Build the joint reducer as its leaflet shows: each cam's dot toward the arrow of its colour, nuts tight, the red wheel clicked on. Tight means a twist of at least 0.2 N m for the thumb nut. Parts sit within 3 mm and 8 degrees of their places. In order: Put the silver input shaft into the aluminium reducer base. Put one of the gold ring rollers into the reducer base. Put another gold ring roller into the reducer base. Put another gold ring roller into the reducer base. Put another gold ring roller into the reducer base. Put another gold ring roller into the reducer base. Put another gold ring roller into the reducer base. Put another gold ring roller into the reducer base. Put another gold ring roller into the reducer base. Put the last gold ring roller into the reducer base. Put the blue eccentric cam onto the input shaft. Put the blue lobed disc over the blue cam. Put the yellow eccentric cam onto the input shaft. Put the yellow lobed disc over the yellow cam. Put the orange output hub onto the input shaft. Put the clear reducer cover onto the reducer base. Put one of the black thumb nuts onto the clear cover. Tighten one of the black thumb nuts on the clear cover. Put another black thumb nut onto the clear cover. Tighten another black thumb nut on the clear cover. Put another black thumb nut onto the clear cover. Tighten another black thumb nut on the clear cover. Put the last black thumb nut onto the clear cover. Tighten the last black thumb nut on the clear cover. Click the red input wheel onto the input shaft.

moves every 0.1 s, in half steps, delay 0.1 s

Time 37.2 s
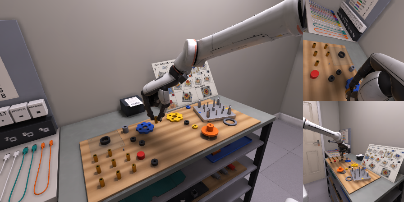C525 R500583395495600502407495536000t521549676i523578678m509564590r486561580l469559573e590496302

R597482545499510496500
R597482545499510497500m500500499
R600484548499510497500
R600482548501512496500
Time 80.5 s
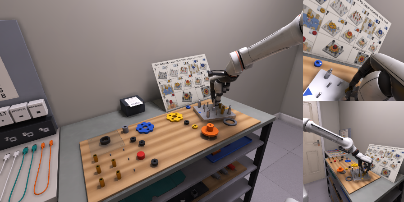C525 R579597448498600505500495600003t521549677i523583679m509563592r486560582l469559574e594499314

R490426491t500494499i499507499r500500505l499500504
R473420479m500496506r500500506l501498507
R454420465m500497507r500500505l501498506
R438436451l501499503
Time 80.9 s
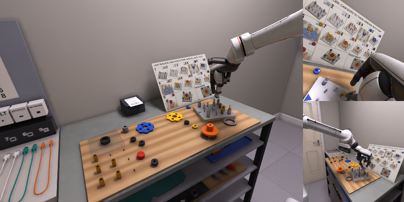C525 R574581445498600506500494600011t521543676i522590678m510561597r486560587l469557580e594497307

R426454443498500499500r500500503l500500502
R417472438m499501503r500500503l500500502
R417486436
R415494436m499501503r500499502
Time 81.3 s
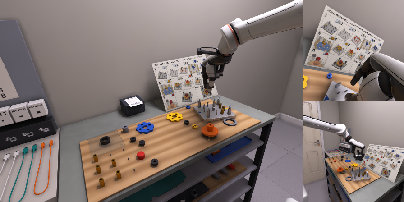C525 R558572433498600506500494600012t521543676i522591678m509560602r486560591l469556583e594496297

R414502433m500501502l501499501
R413506435m500501502r500499501
R415510436496498499500m500501502r500499501
R417512436r500499501
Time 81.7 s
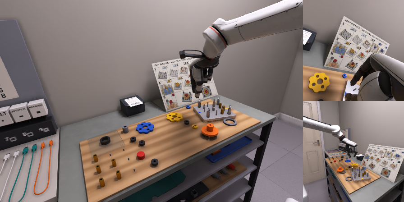C525 R540573419499600506500494600012t521543676i522591678m509561604r486558593l470555584e596496293

R417514436r500499501
R417516438
R415518436
R419520437
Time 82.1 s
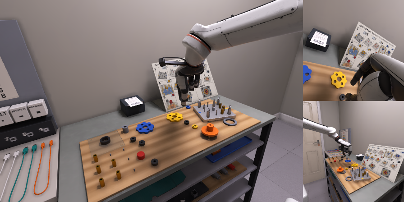C525 R521576406500600506500494600012t521543676i522591678m509561605r486557594l470555584e595496293

R417522436
R417522438
R419520439497500501500
R419522439
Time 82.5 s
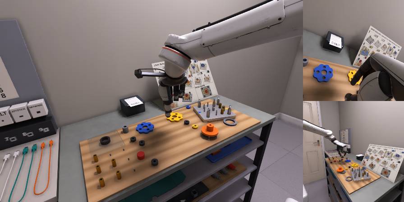C525 R503580392500600505500495600012t521543676i522591678m509561605r486557594l470555584e589496296

R417524436
R417524436
R419522437
R420522439
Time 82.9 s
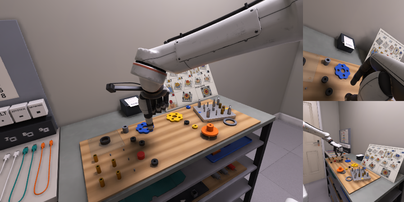C525 R485585378500600505500495600012t521543676i522591678m509561605r486557594l470555584e579498299

R422524440
R420524439496498499500
R420526439
R432526449497500501500
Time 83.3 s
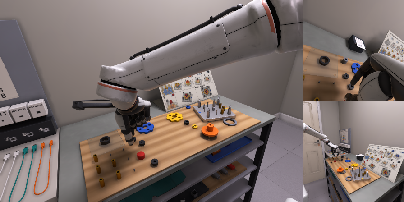C525 R467591365501600504500496600012t521543676i522591678m509561605r486557594l470555584e566501300

R444526457
R460526468
R475526480
R490516491
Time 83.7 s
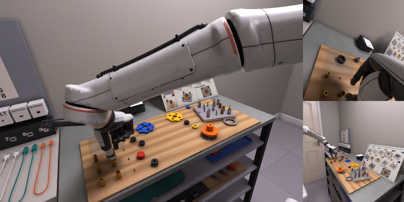C525 R456597356501600504500496600012t521543676i522591678m509561605r486557594l470555584e557505299

hold
hold
hold
R502498501
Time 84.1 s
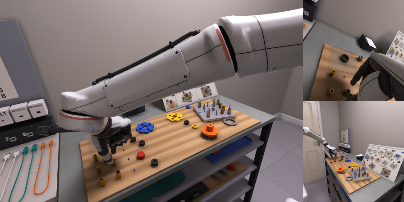C525 R455598356500600504500496600012t521543676i522591678m509561605r486557594l470555584e557505299

hold
R504498501
hold
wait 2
R504506501
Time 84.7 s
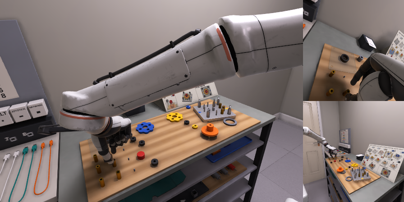C525 R455598356500600504500496600012t521543676i522591678m509561605r486557594l470555584e557505299

R504516499
R504522499
R503520499
R502514501
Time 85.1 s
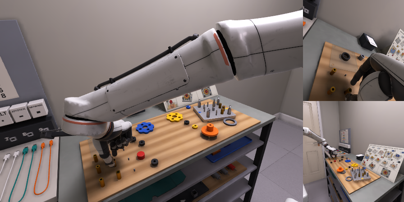C525 R455603356500600504500496600012t521543676i522591678m509561605r486557594l470555584e556506300

R502508501
hold
hold
hold
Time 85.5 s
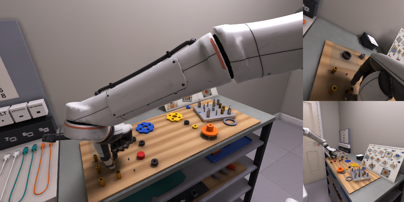C525 R455604356500600504500496600012t521543676i522591678m509561605r486557594l470555584e556506300

Rt500504500i500496500
hold
Ri500496500
Rt500503500i500496500
Ri500496500
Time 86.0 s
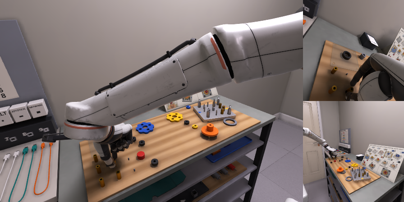C525 R455604356500600504500496600006t522547676i522586678m509561606r486557594l470555584e556506300

Rt500503500i500496500
Rt500503500i501495500
Rt500503500
Rt500503500i501495500
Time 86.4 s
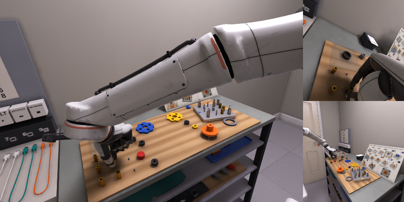C525 R455604356500600504500496600001t522549676i523582678m509561606r486557594l470555584e556506300

Rt500502499i500498499
Rt501506498i501493497m500500497r500500497l500501498
Rt501511497i501490496m500499495r500500496l501500496
R502490501i502489496r500500496l501501496
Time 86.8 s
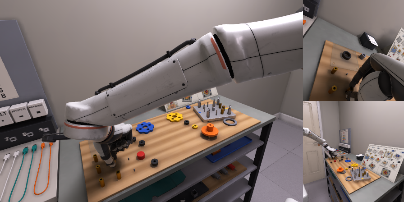C525 R455604356500600504500496600000t522550676i523580677m509562603r486557591l470556583e556506300

R502476501t501512497m500500495r500500496l501501496
R509462505500502500500m500500495r500500496l501501496
R524452512500504500500r500500496
R545450524500508500500m500500496r499501496l500501497
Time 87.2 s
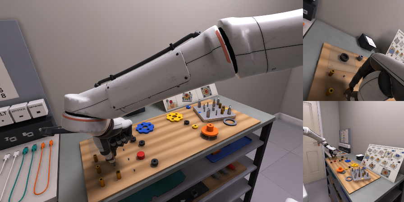C525 R457597357500600504501496600000t522551676i523580678m509561597r486557586l471557578e559504300

R568454538500514500500m500500496r499501496l500501497
R582462547500516500500
R591470551500516500500m500500496r500501496l500501497
R591476551501514498500
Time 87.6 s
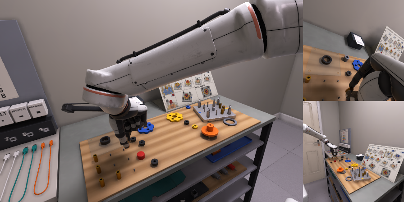C525 R473589366500600504512497599000t522551676i523580678m509561593r486558582l470558574e570500300

R591478551501514498500m500501497r500502498l500501498
R591480551501514498500
R592482554501512498500m500502498r499502499
R592484554501512498500
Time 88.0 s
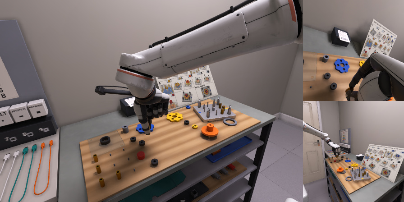C525 R493585378500600503521497598000t522551676i523580678m509563590r486560580l469559573e581497298

R592484554501514498500
R590484553501514498500
R593486552501512496500
R593488552501512496500
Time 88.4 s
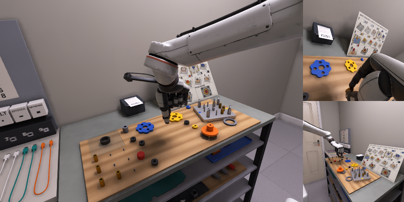C525 R513582389500600503530497595000t522551676i523580678m509564589r485560580l469559573e590496296

R590488553501514498500
R592488554503514499500
R592490554503514499500
R592494554501512498500
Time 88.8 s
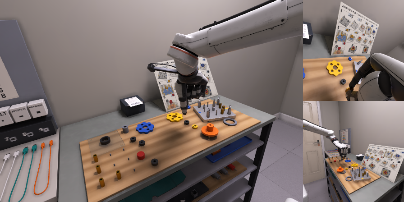C525 R532580401500600502540498592000t522551676i523580678m509564589r485560580l469559572e594496294

R592496554501512496500
R592498554503514497500
R591500551503514499500
R590506553503514499500
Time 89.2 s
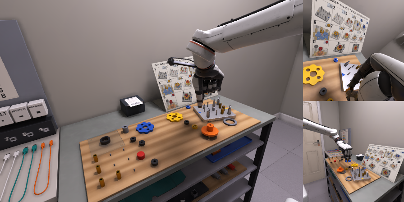C525 R552579413501600502548498588000t522551676i523580678m509564589r485560580l469559572e595496294

R588514553503514497500
R581526548503514497500
R566536537503510499500
R547542525501508498500
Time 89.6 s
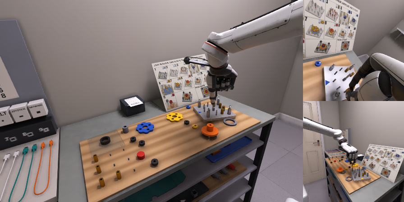C525 R569584423501600502556498583000t522551676i523580678m509564589r485560580l469559572e593496298

R527544515
R510532507
R504516501
R501502498503500499500t502512496i501490497r500501499
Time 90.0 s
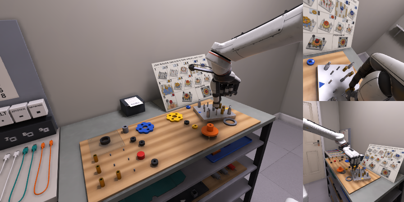C525 R573591425502600502557498582000t522551676i523580678m509564589r485560580l469559572e592496301

hold
hold
R500500500
hold
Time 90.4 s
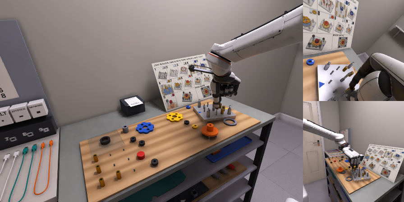C525 R573591425502600503557497582000t522552676i523581678m509564589r486561580l469559572e592496301

R500500500
R498500499
hold
hold
hold
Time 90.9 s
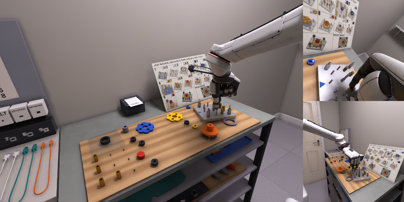C525 R572592425502600503557497582000t522552676i523581678m509564589r486561580l469559572e592496302

R501502496503500499500
R500506492509500497500
R499508491512500495500
R499508496
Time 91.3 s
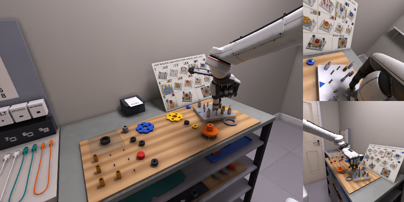C525 R572593424504600508557491582000t522552676i523581678m509564589r486561580l469559572e593496300

R500510500
R500512500
R501510498t501510497
R501508498
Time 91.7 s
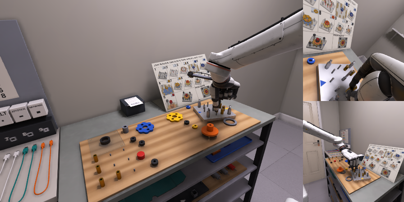C525 R572595424505600508557490582000t522552676i523581678m509564589r486561580l469559572e592496300

R501510498
R501512498
R500510500
R502510501
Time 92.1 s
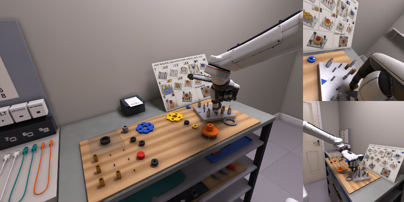C525 R572598424505600508557490582000t522552676i523581678m509564589r486561580l469559572e592496301

R503510499
R501510498
R500506500
R500502500
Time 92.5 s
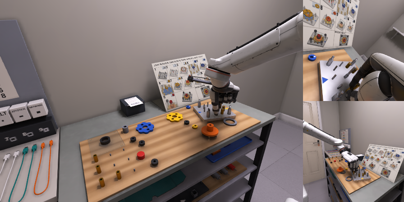C525 R572600424505600508557491582000t522552676i523581678m509564589r486561580l469559572e592496302

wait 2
Rt500506498i501492498
R500498500t500501500i500498500
Rt500499500i500501500
R500494500t500499500i500501500
R500478500t500498500i500502500
R499460497500498500500t500498500i499503500
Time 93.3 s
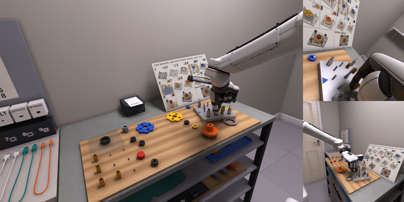C525 R572598424505600508557490582003t522549676i523582679m509564589r486561580l469559572e592496301

R490452491500490500500t500493500i499508499m500500503r500499502l500499502
R479454481500480500500t500495500m500500506r501495505l501496504
R467462473501470498500t500496500m500499506r500497508l501497507
R456472465501466498500m499498510r500499505l501499504
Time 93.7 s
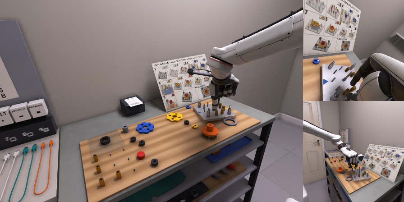C525 R568589421504599509545490589012t522544676i522590678m509563595r486557584l469556576e595496294

R449482461500464500500m499500506r500500504l501500503
R446486458499462502500m499502505r500500503l501500502
R443488455497462501500m500500503l500500502
R441490454498464499500m500499505r500500503l500500502
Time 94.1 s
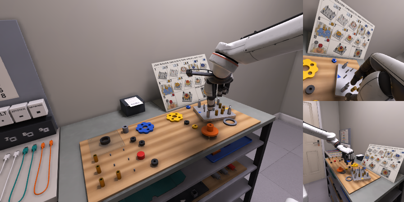C525 R556585412503599510519490598013t522543676i522591678m509563601r486557589l470556580e600496285

R437492453500464500500t500499500r500500503l500500502
R437496453497464501500r500500503l501500502
R434496450497462501500r500500503l501500503
R432498449497462501500
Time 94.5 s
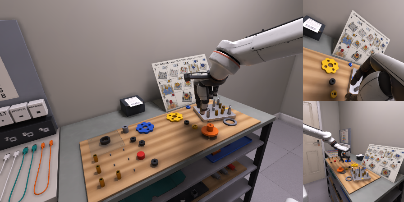C525 R542584402502599511491490599013t522543676i522591678m509562605r486557593l470556583e604497279

R433498447497462501500
R433500447497462501500
R431500447497462503500
R430502449497464503500
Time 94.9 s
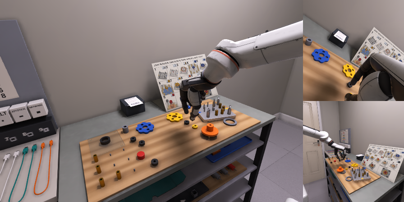C525 R527584390500599510464490593013t522543676i522591678m509562605r486557594l470556584e607497277

R428502448496464501500
R427502446496462501500
R427502446497462501500
R427504446497462501500
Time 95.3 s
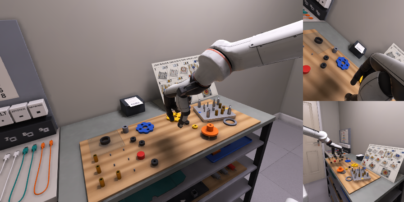C525 R511584379498600509440492579013t522543676i522591678m509562605r486557594l470556584e608497280

R429504446496462501500
R429504446495462503500
R430506449495464503500
R430506449495464503500
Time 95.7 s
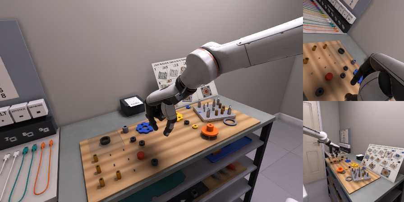C525 R496585367498600507420494560013t522543676i522591678m509562605r486557594l470556584e605496284

R428508448496462501500
R430508449496462501500
R432510449495464503500
R434512450495464503500
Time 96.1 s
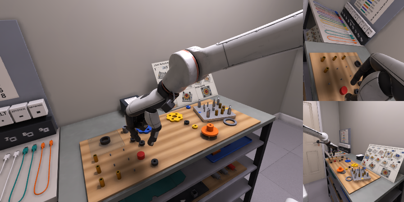C525 R480587356497600505406496535013t522543676i522591678m509562605r486557594l470556584e597496290

R435514453496464501500
R437518453496464501500
R442524457495464503500
R451530464495468503500
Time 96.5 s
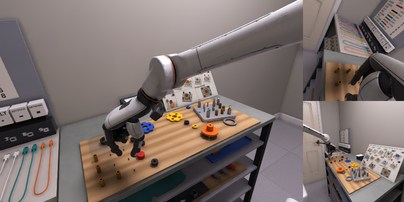C525 R467591346498600502400498508013t522543676i522591678m509562605r486557594l470556584e587496297

R466536475495480503500
R479538485
R494524494
hold
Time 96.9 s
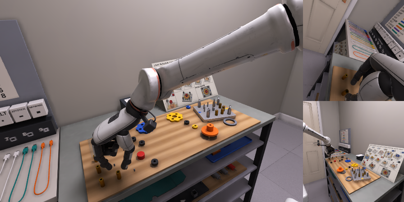C525 R461599342497600500400497499013t522543676i522591678m509562605r486557594l470556584e580498300

R502498501
hold
R502500501500500500500
R502508501
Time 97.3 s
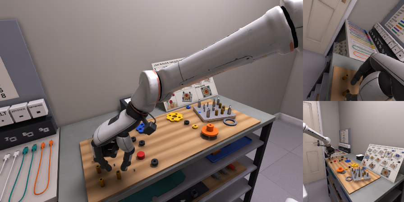C525 R461599342497600500400497499013t522543676i522591678m509562605r486557594l470556584e580497300

R502516501
R503520499
R504520499
R502516501
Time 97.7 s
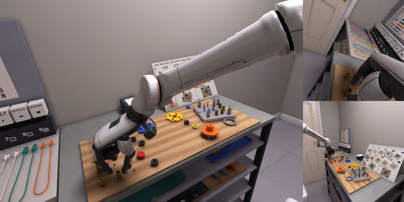C525 R461603342497600500400497499013t522543676i522591678m509562605r486557594l470556584e579498301

R502510501
hold
hold
hold
R502498501
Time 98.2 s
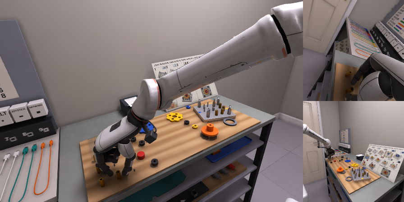C525 R461604342497600500400497499013t522543676i522591678m509562605r486557594l470556584e578498301

hold
R504496501
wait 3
Rt500504500i500497500
hold
hold
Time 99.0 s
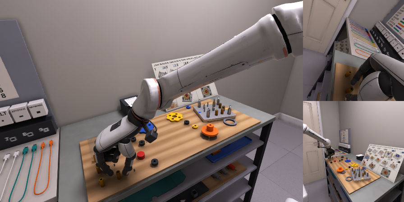C525 R462604342497600500400497499010t522544676i522590678m509562605r486557594l470556584e579498301

Rt500503500i500496500
Rt500503500
Ri500496500
Rt499503500i500496500
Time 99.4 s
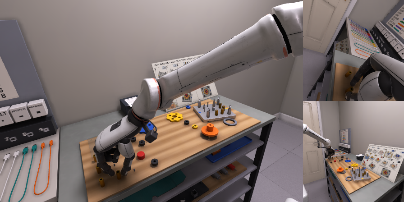C525 R462604342497600500400497499004t522548676i522586678m509562605r486557594l470556584e579498301

Rt499503500i500496500
Ri500496500
Rt500501500i500496500
R502490501t500502499i500498499
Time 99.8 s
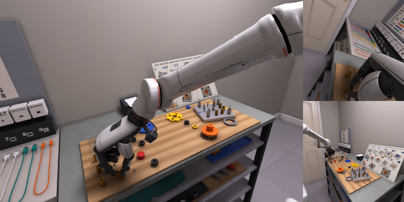C525 R462604342497600500400497499001t521550677i522582678m509562605r486557594l470556584e579498301

R502476501t501507498i501494498m500500497r500500497l500500498
R508460507500502500500t502512496i502490496m500499495r500500496l501500496
R522452517500506500500m500500495r500500496
R539452535500512500500t501512497i502490497m500500495r500500496l501501496
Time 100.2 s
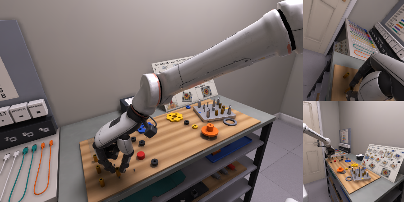C525 R462598343497600500400497501000t521551676i523581678m509562602r486557591l470556581e582497300

R558456556500518500500t501511497m500500496r500500496l501501496
R571464568500520500500m500500496r500500496
R577470574501520498500i501489496m500500496r499501496l500501497
R576478572501518498500m500500496r499501496l500501497
